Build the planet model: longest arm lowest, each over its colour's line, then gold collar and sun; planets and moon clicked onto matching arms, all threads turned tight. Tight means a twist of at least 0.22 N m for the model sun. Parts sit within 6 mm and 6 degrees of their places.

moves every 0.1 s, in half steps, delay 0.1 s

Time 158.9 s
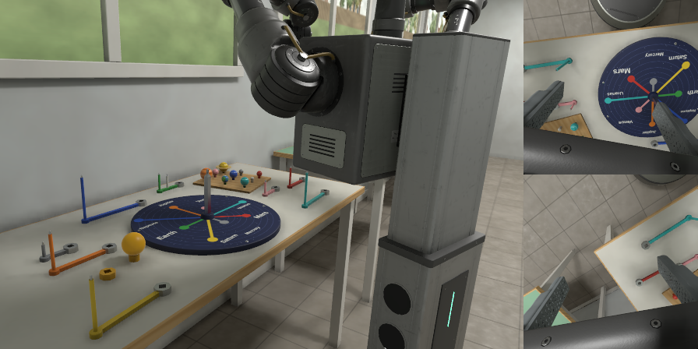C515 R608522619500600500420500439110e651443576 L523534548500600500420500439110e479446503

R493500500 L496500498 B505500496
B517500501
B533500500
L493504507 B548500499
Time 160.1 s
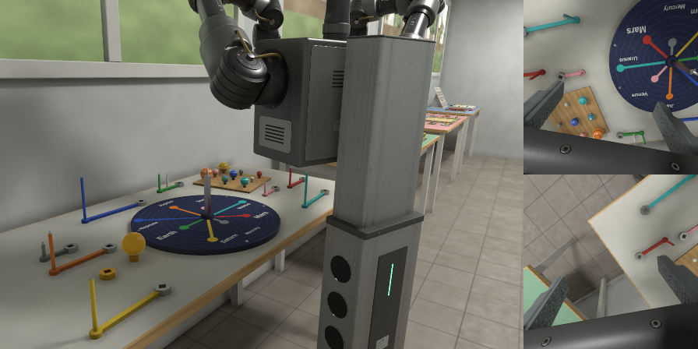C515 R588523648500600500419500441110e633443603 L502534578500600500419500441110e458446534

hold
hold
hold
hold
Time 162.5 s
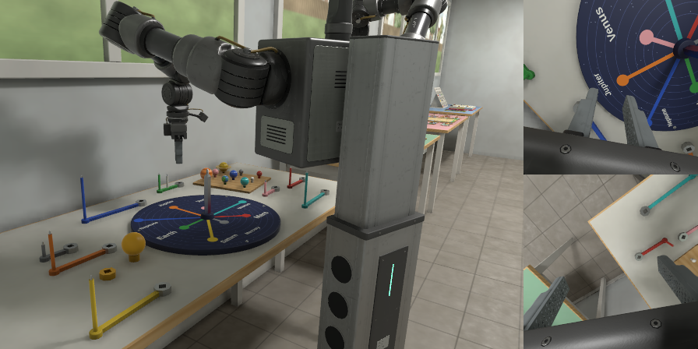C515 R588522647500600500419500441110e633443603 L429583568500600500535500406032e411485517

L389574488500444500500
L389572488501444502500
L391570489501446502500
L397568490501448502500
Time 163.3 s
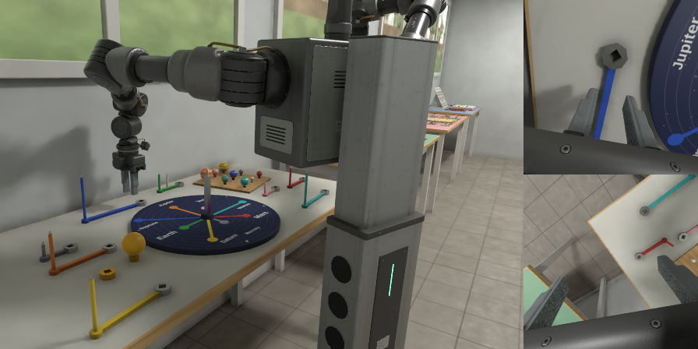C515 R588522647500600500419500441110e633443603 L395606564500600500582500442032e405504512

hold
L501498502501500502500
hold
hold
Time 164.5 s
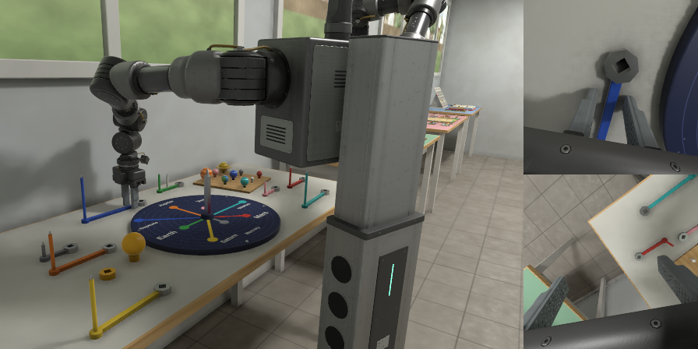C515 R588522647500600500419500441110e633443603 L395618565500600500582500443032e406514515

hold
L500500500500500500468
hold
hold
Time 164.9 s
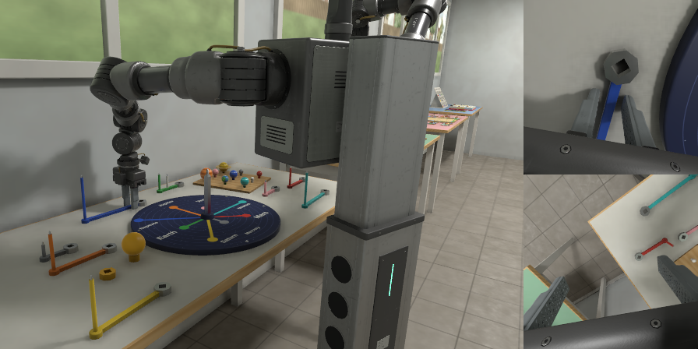C515 R588522647500600500419500441110e633443603 L395618565500600500582500443014e406515515

hold
hold
hold
L505476497500502500500
L516448491500506500500
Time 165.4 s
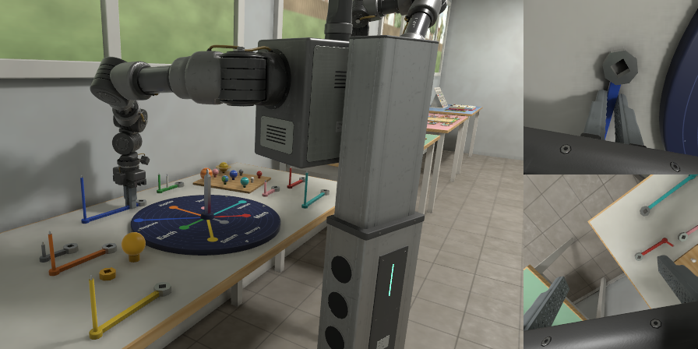C515 R588522647500600500419500441110e633443603 L395618565500600500582500443011e406515515

L542420480500516500500
L572412463500526500500
L592408454500536500500
L601412448499538498500
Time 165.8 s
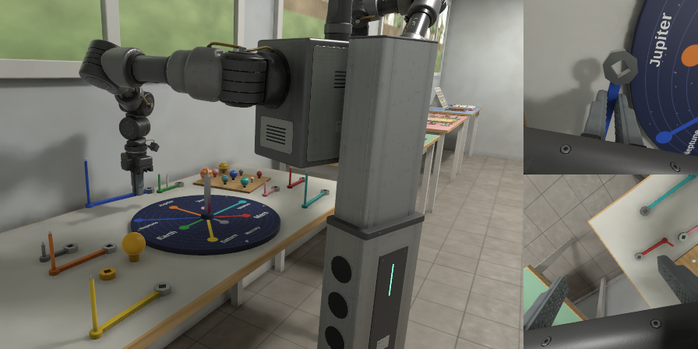C515 R588522647500600500419500441110e633443603 L405603560499600501574501433011e403505509

L603416449499540498500
L604418446499540498500
L605416447497540500500
L602416447497538500500e514432495
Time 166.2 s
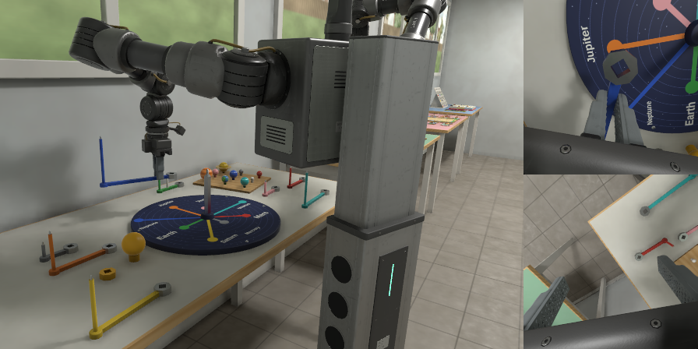C515 R588522647500600500419500441110e633443603 L425587550500600501554501416011e401493501

L597422450499538498500e518434502
L588434455499534498500e518444504
L575456461499528498500e519460513
L563478468497524500500
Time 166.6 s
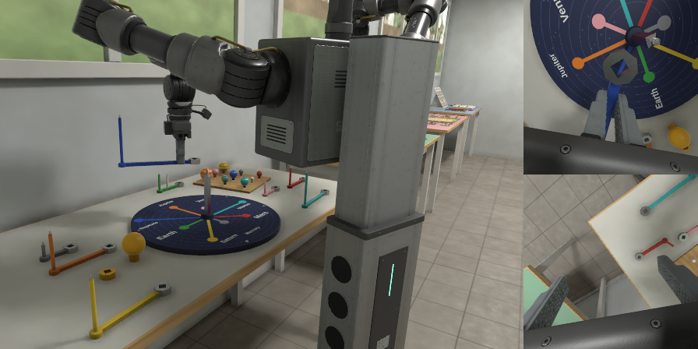C515 R589522647500600500419500441110e633443603 L443572541499600501532501405011e404480500

L544496479499516498500
L526508489499510498500
L511510495
hold
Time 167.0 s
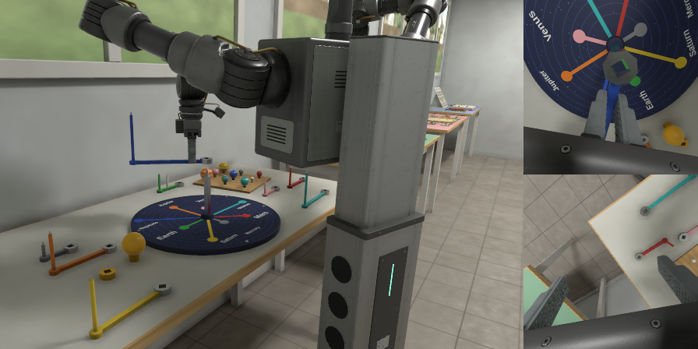C515 R588522647500600500419500441110e633443603 L451572537500600500522500402011e406477504

hold
hold
L501516502
L503534505
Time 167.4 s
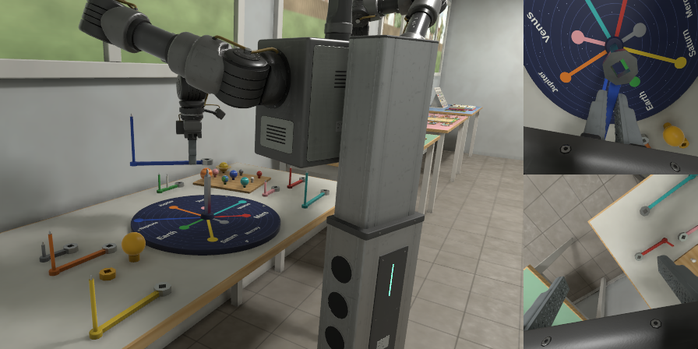C515 R588522647500600500419500441110e633443603 L451573537500600500522500402011e406479505

L502550503
L501554502
L500562500
L500572500e498558521
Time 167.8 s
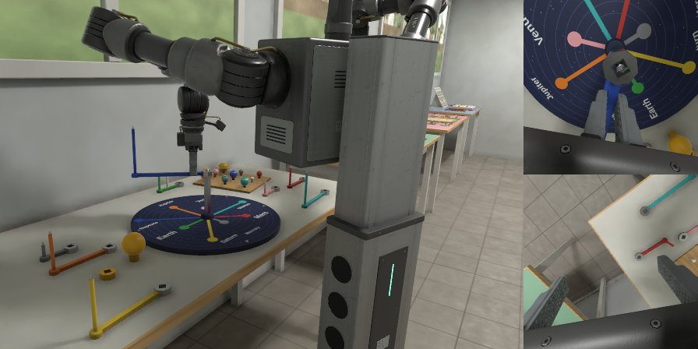C515 R588522647500600500419500441110e633443603 L452582538500600500522500402011e406485508

L500588500e498572521
L500596500e498578518
L500592500
L502580499
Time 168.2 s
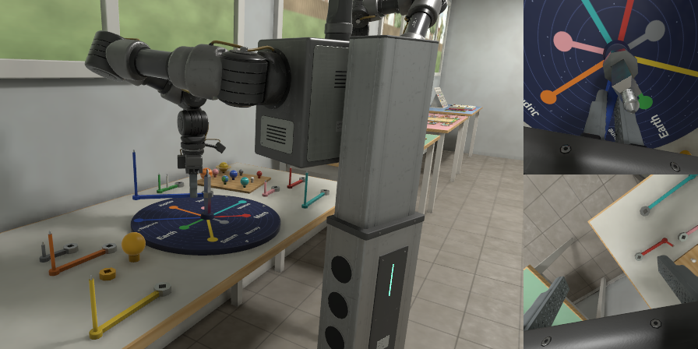C515 R588522647500600500419500441110e633443603 L452600538500600500522500402011e405499512

L502556499
L500536500
L500516500
hold
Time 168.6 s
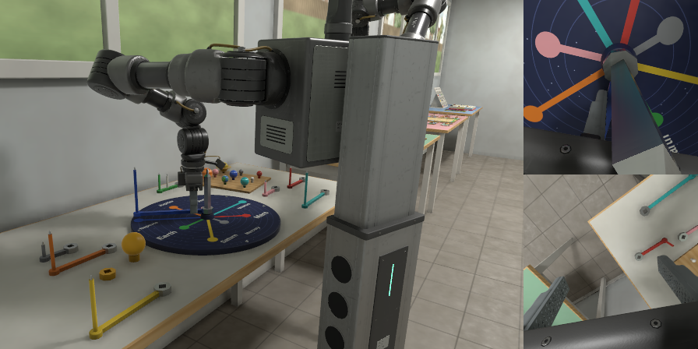C515 R588522647500600500419500441110e633443603 L452611538500600500522500402011e405510513

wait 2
R502500499
R506500501
R512500499500500503500
R519500499501502504500
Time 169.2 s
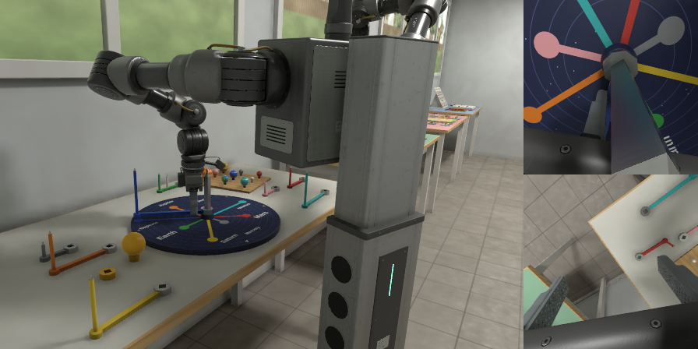C515 R589522647500600500420500441110e633443603 L452611538500600500522500402011e405511513

R525502497500502507500
R529504499501500509500e538514485
R532508497500500510500e544518483
R535510494501500512500e549522482
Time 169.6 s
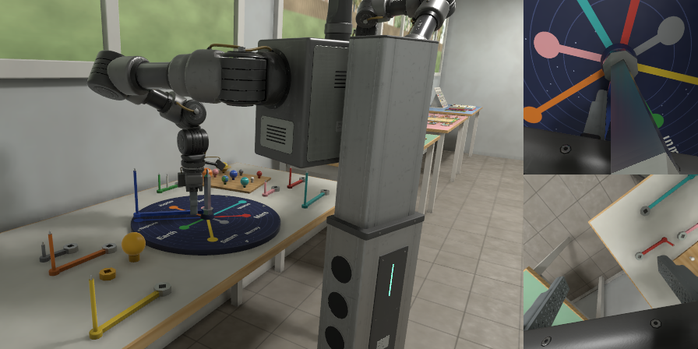C515 R594523647495600500419496441110e639446601 L452611538500600500522500402011e405511513

R539514492499500513500e555530481
R539520492499500516500e558538481
R537526491499498516500e559546483
R532534487498496518500e562554483
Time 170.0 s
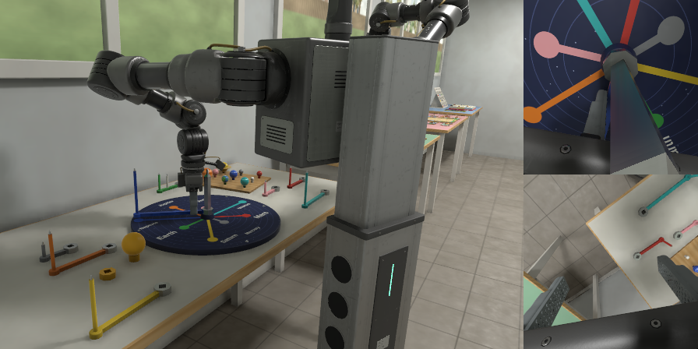C515 R601526646485599500420488441110e650452597 L452611538500600500522500402011e405511513

R527540483498494518500e560560484
R520546481497492520500e557566487
R512552479497490520500
R501558477495488521500
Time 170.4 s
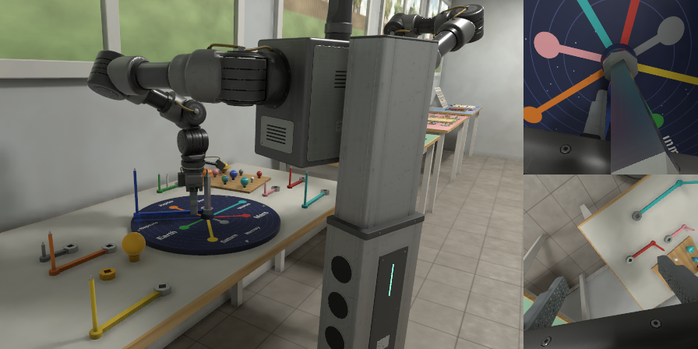C515 R606534642472596497425476438110e662463594 L452611538500600500522500402011e405511513

R487562475496484522500
R471562474496480522500e531588510
R459560473496476522500e521592519
R445560471498472521500e508592529
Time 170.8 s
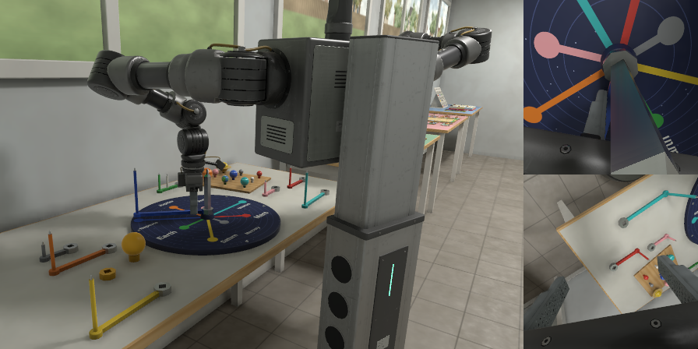C515 R603546637458590491438464431110e670480594 L452611538500600500522500402011e405511513

R433556472501468522500e497588534
R421548468502464523500e489586540
R411540465503460522500e476580549
R408532464507458520500e464566553
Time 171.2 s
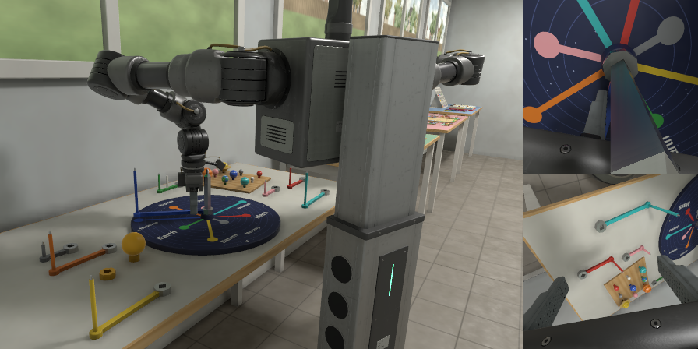C515 R589557631448583480461456419110e671498600 L452611538500600500522500402011e405511513

R403526461507456517500e456560559
R405516460510454515500e448546562
R407508458512452514500e438528561
R412502459516450513500e434514562
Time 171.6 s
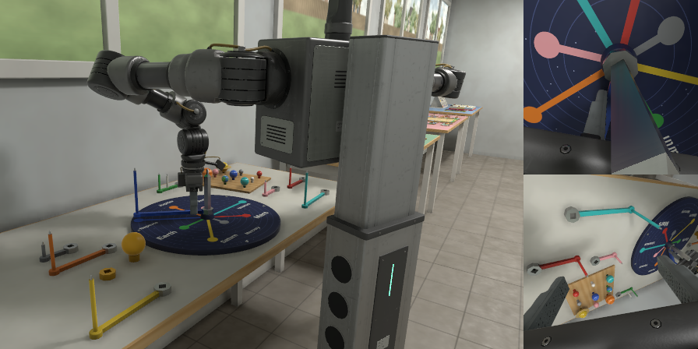C515 R570562624447579468493459409110e662510612 L452611538500600500522500402011e405511513

R419500459519450509500e428500561
R429496459521452505500e427484559
R437492464522452504500e425472553
R450492467523452501500e426462548
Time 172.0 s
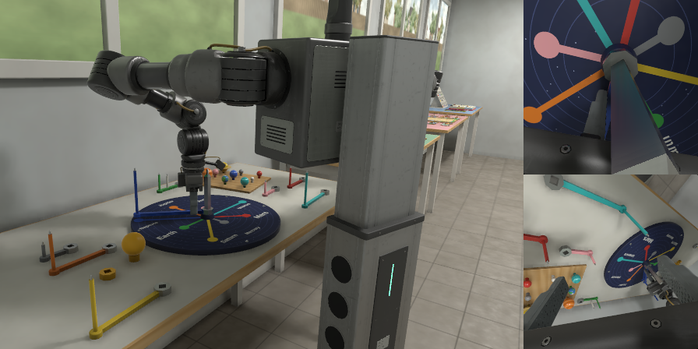C515 R555562616455581461527471408110e648510624 L452611538500600500522500402011e405511513

R460492472523454498500e425452539
R469490478527456496500e427440532
R478490483528460495500e433438523
R486488490527462493500e437428515
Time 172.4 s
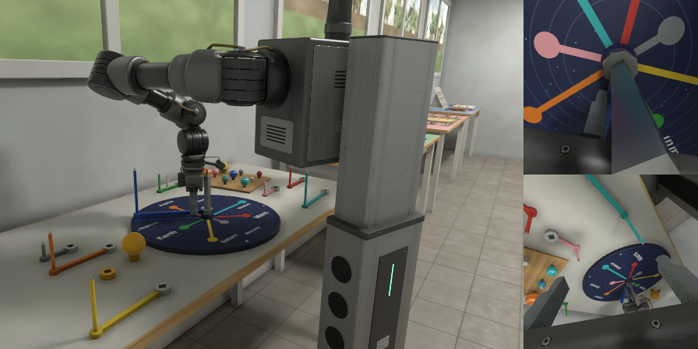C515 R547560611468588464555486417110e633501632 L452611538500600500522500402011e405511513

R495488496526464491500e441426507
R502486503526468489500e448426503
R507488507526472489500e453428496
R510486510524474488500e460430492
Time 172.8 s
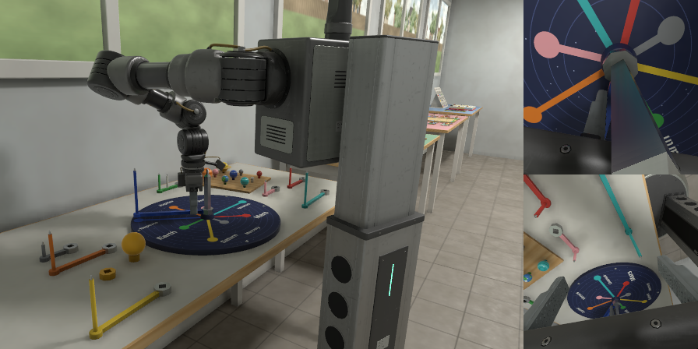C515 R546558610482595475572495431110e622487634 L452611538500600500522500402011e405511513

R512486514522478489500e462432485
R513484515522480489500e468436483
R514484517519484489500e473442483
R516484516517486490500e478450483
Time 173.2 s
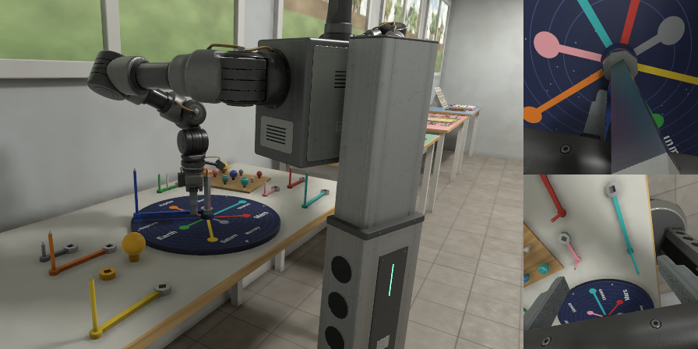C515 R549555613492599488582500442110e614473632 L452611538500600500522500402011e405511513

R515486514516488491500e483456483
R512488514513492494500e487464485
R510490510510494493500e488470486
R509490509507496495500e492478489
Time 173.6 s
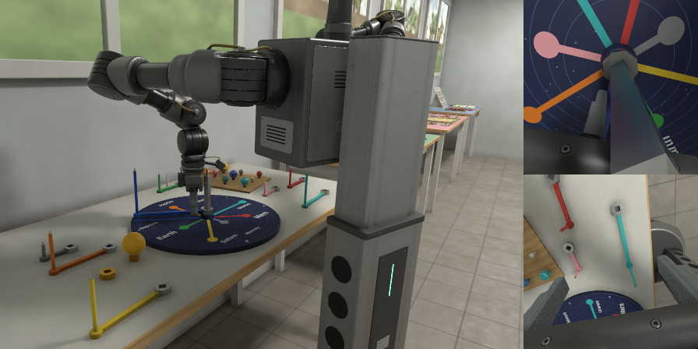C515 R551552616498600497586500448110e611465628 L452611538500600500522500402011e405511513

R506494505505496497500e495486493
hold
hold
hold
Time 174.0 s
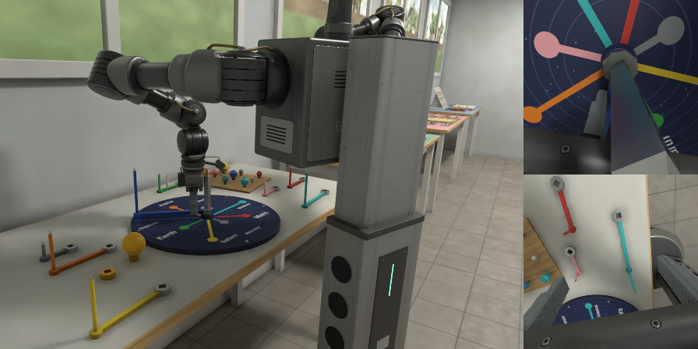C515 R552551617500600500587500450110e610461627 L452611538500600500522500402011e405511513

L500500500500500500515
hold
hold
hold
hold
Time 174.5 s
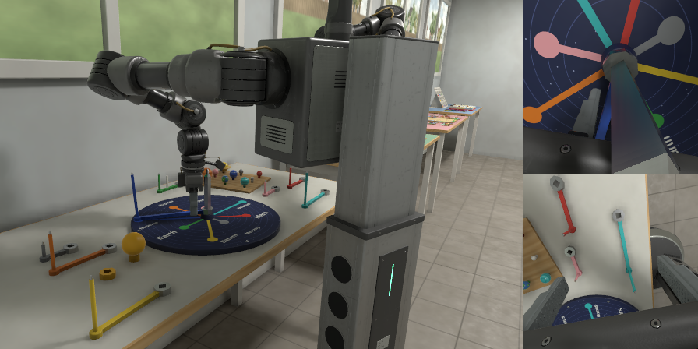C515 R552551617500600500587500450110e610461627 L452611538500600500522500402026e405511513

hold
R500510497500500500460 L500486500
R500528490500500500460 L500462500
R501556480500500500460 L492428499
R498584470500500500460 L478400493500498500500
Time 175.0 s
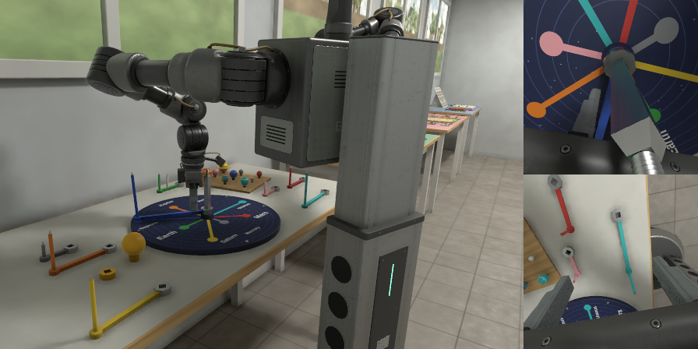C515 R552555616500600500587500450090e609463628 L452606538500600500522500402026e405508513

R496604463500500500460e443556533 L450392484500496500500e480404431
R495614459500500500463e431568534 L418400475500494500500
R495616459e430580533 L395412469498492501500
R496618456e428594529 L385420466498492501500
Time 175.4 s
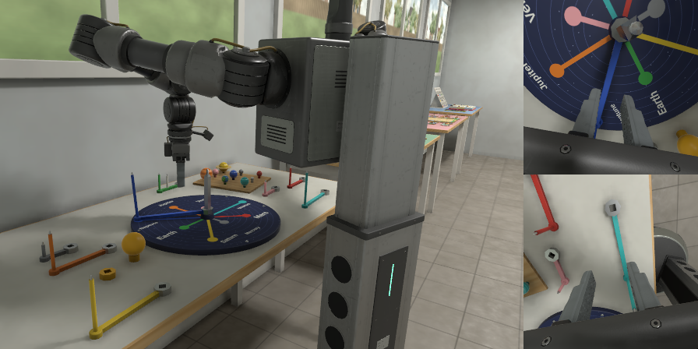C515 R552576609500600500587500450033e599473634 L440586534500600501524501403026e401491500

R495616459e430602523 L384424467500492500500
R498610462e448618520 L382430466500492500500
R498592470e465610513 L378444464498490501500e501472408
R500572476 L372458461498490501500e503480422
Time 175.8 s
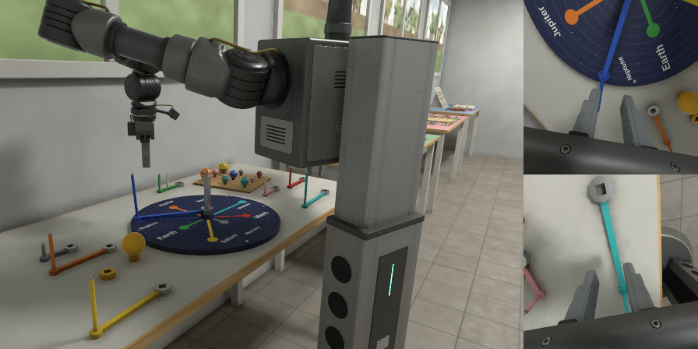C515 R551598601500600500587500450032e585493639 L417571527500600501530501405026e398483475

R500542486 L367470462498490501500e503492439
R500518493 L367478462498490501500e500502456
L385482466498490501500e501502474
L411486475e501500487
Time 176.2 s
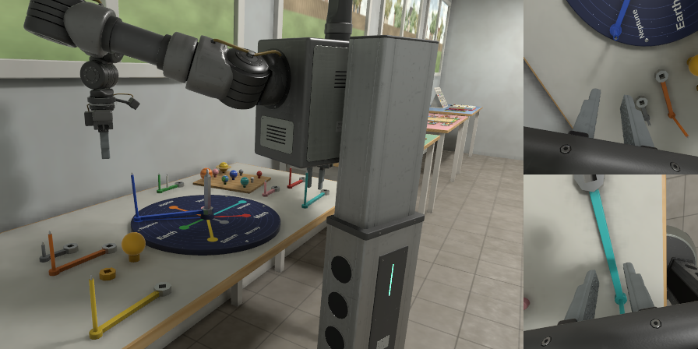C515 R551606598500600500587500450032e582505640 L391565520501600500537500407026e398481462

L447492484500496503500e501500494
hold
L494500499
hold
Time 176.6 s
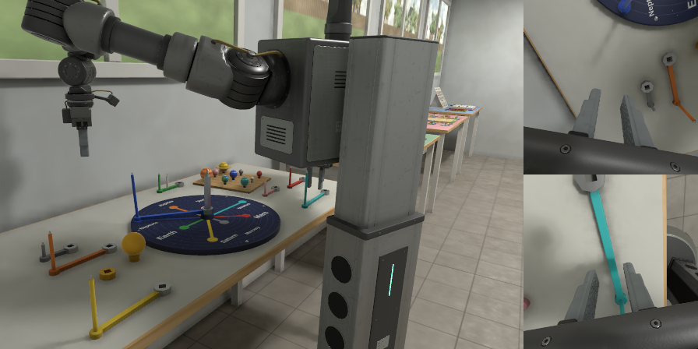C515 R551606598500600500587500450032e582505640 L382564517500600500539500408026e398481460

hold
R499516498
R499534496
R499548496
R499550498e500552497
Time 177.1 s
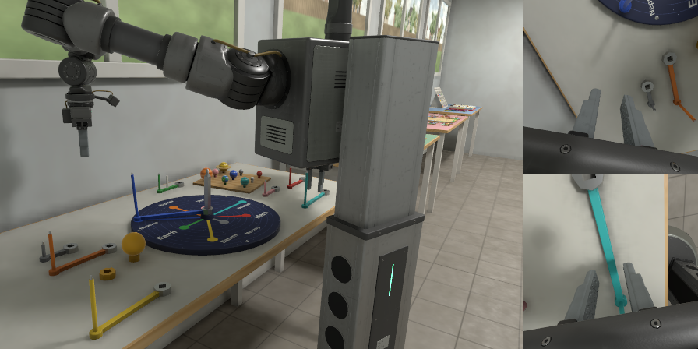C515 R551609598500600500587500450032e582508640 L382564517500600500539500408026e398481460

R500542500e508550497
R502532499e512544496
R500516500e507526495
Re503510498
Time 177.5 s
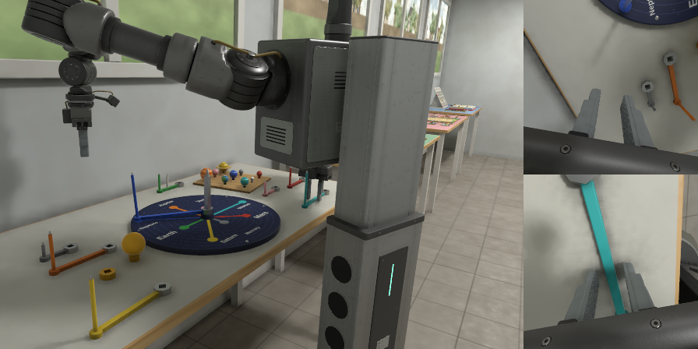C515 R551618597500600500587500450032e583517640 L382564517500600500539500408026e398481460

R500500500500502500500
R500498500500502500468
hold
hold
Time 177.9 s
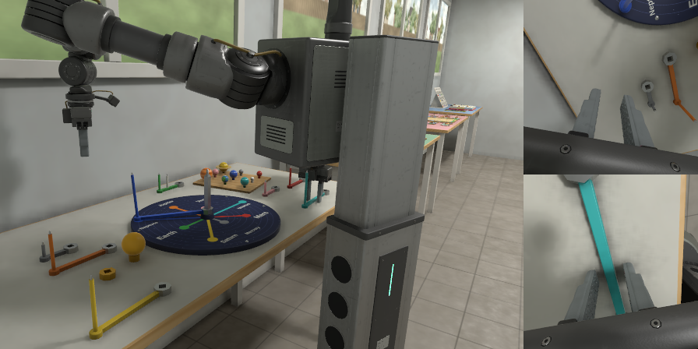C515 R550618597500600500586500449031e583519640 L382564517500600500539500408026e398481460

hold
hold
hold
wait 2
R496478498500494500500
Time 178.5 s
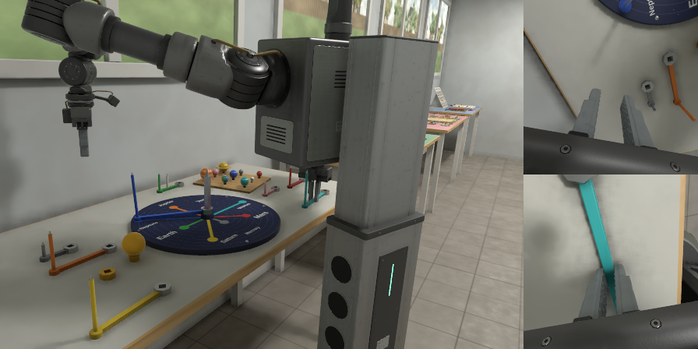C515 R550618597500600500586500449011e583519640 L382564517500600500539500408026e398481460

R485454493500482500500
R461436483500454500500
R438432471502426499500
R420436464502406499500
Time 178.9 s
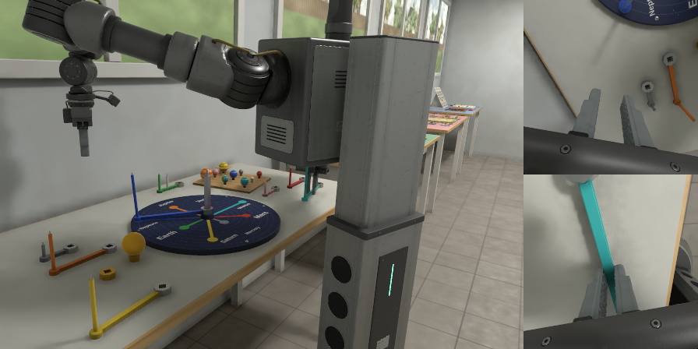C515 R546609595500600500595500468011e579513639 L382564517500600500539500408026e398481460

R416442461502400499500
R416448461500398500500e408448467
R416448461500398500500e412448462
R415448463500398500500e419450459
